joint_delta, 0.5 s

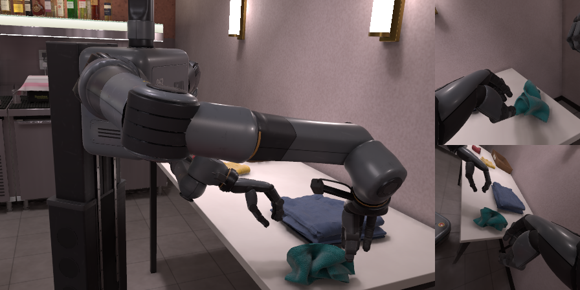R joints 67 63 -71 96 115 -56 -53, 573 -138 987, -1 0 -100, 4 100 0, 30, tips 17 23 124, 26 70 125, 6 70 125, -15 70 121. L joints -12 27 -62 124 -57 -80 108, 389 64 930, 50 -16 -85, -75 -58 -32, 20, tips 17 -29 124, 25 -66 125, 6 -65 125, -14 -65 121. Torso joints 728. Base. Camera 506 -885 1367, -27 93 -25, 96 29 4

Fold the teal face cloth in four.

R500500500500500500500499t500500500i500500500m500500500r500500500 L518465500351421539676499t500500500i500501500m500500500r500499500
